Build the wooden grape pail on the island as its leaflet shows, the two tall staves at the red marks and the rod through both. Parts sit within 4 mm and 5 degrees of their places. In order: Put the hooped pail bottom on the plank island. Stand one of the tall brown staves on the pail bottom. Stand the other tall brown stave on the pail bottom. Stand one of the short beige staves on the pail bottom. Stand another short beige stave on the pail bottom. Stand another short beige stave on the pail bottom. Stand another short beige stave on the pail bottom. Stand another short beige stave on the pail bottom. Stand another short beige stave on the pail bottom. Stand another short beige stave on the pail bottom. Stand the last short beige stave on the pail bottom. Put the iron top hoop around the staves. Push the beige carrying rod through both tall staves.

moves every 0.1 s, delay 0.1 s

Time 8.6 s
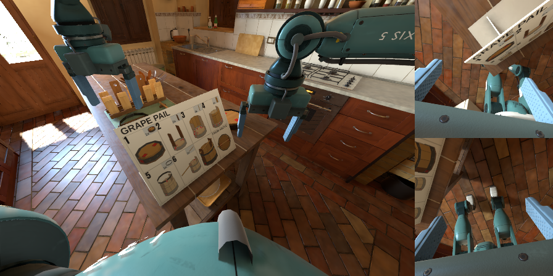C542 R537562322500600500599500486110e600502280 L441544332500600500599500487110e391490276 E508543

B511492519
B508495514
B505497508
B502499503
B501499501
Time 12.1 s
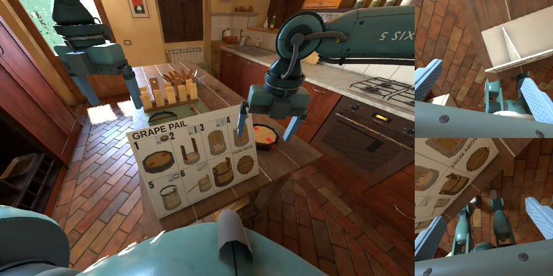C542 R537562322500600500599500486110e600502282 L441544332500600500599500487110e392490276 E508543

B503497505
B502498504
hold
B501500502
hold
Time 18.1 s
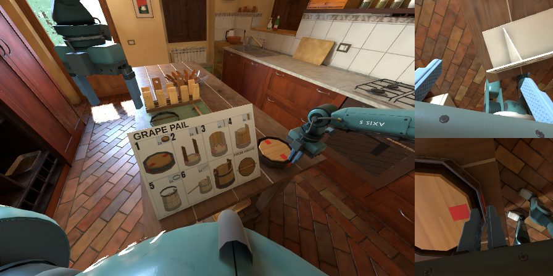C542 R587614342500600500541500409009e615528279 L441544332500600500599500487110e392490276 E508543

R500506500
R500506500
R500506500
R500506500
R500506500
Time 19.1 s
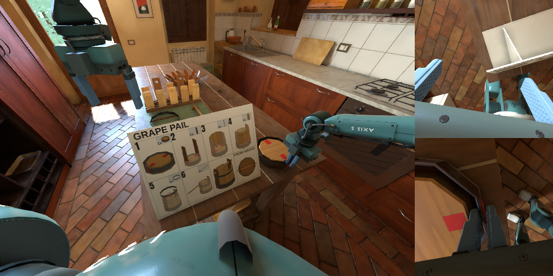C542 R587620342501600499541499409009e614531281 L441544332500600500599500487110e392490276 E508543

R500506500
R500506500
R500505500
R500504500
hold
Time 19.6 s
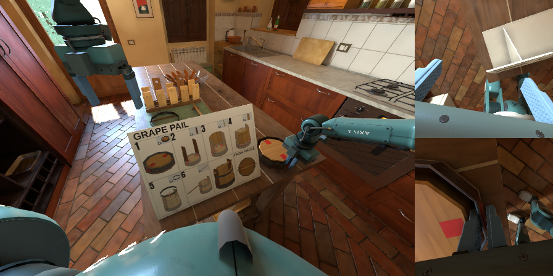C542 R588623342501600499541499409009e614533281 L441544332500600500599500487110e392490276 E508543

hold
hold
R500500500500500500491
hold
hold
R500500500
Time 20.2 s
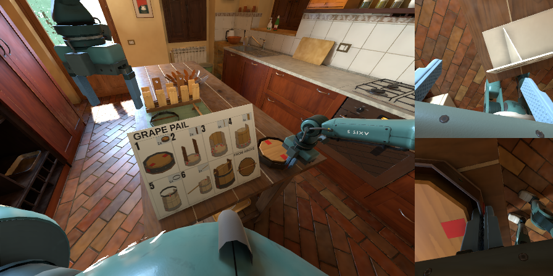C542 R587623342501600500541499409003e614533281 L441544332500600500599500487110e392490276 E508543

R500494500
R499484501
R499470503501500500500
R498456504
R499446502e506475488
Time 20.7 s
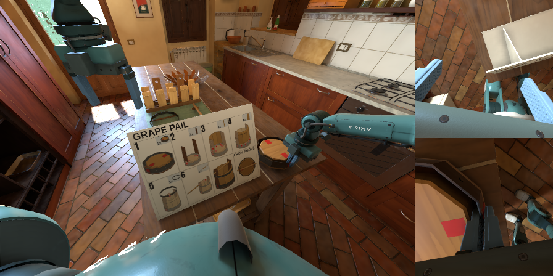C542 R587615342502600497541496409006e614528280 L441544332500600499599500487110e391490276 E508543

R499444502e506475486
R499446501e505478487
R499448500e504481488
R498448499503499501500e503481488
R496449497503497501500e502481488
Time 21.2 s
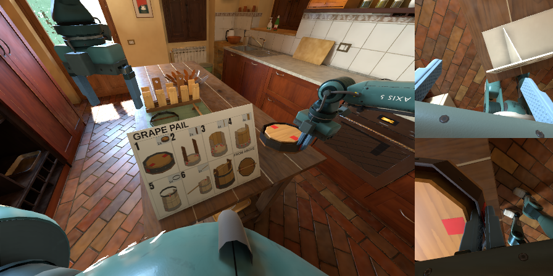C542 R587588342502600497541497409006e615517275 L441544332500600499599500487110e391490276 E508543

R494449493503492501500e502482488
R492451490503485501500e503484486
R488455484502479501500e504486485
R484462476502476501500e507489482
R479473469502475502500e509493481
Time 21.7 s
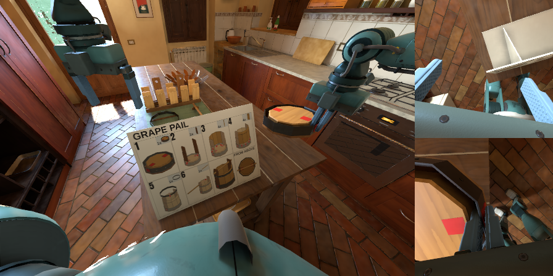C542 R584566337502600498559497420006e616510270 L441544332500600499599500487110e391490276 E508543

R475486464502475502500e510497481
R471496464502474502500e508500486
R466500467501474502500e505500492
R461501472501475502500e499498500
R457501478501475502500e493495508
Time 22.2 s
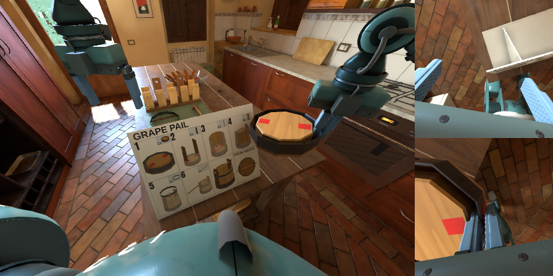C542 R568560317503600499592497461006e618507264 L441544332500600499599500487110e391490276 E508543

R454502485500475503500e487494516
R452502491500475503500e481493522
R452501496500478503500e476493525
R451501499500483503500e472492526
R456501500500489503500e474495523
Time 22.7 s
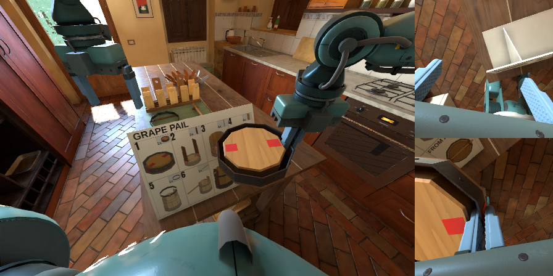C542 R543562312503600500600497505006e605502277 L441544332500600499599500487110e392490276 E508543

R466501500500495503500e480497517
R479501500e488499509
R491499500e497501503
Re503502499
R500497500499500504500
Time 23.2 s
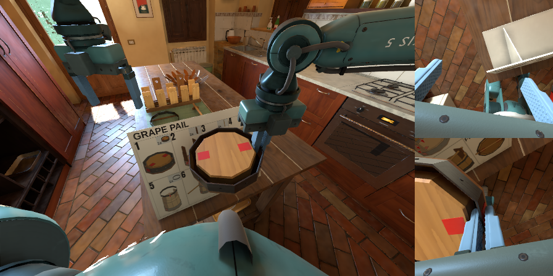C542 R531563312503600501599497513006e598500283 L441544332500600499599500487110e392490276 E508543

R499497500499500504500
R499497500500500504500
hold
hold
B498501503
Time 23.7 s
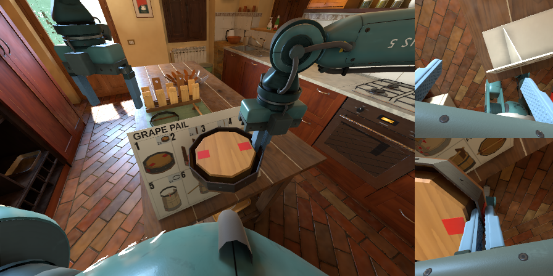C542 R531563312501600500599499513006e599501282 L441544332500600500599500487110e392490276 E508543

R499497499499500503500 B490505510
B480510521
B469516531
B460520541
B452523549
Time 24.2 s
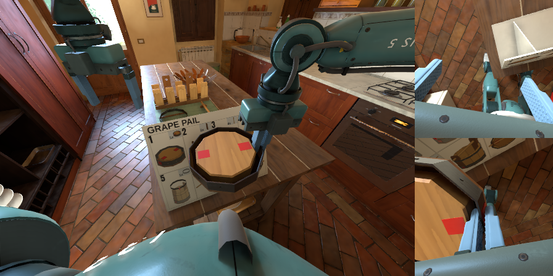C542 R531564312500600499599500513006e596501282 L441544332500600499599500487110e389490272 E508543

B447525555
R499497499501500503500 B443527558
R499497499 B441528560
B441527561
B443526558
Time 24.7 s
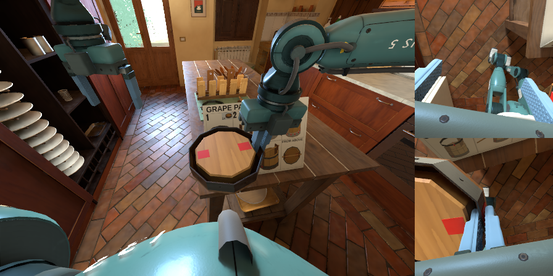C542 R531564312500600500599500513006e600501282 L441544332500600499599500487110e392490276 E508543

B448524554
B455522547
B463518539
B472514529
B482509519
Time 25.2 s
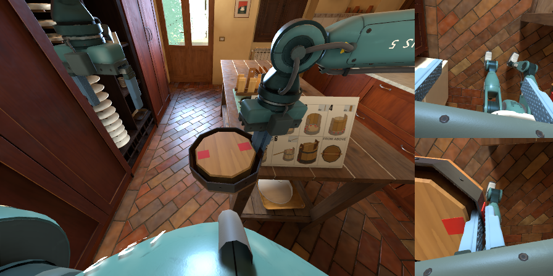C542 R531563312500600501599500513006e599501282 L441544332501600500599499487110e391490274 E508543

B492504509
B500502501
B505502498
B508504498
B511506498
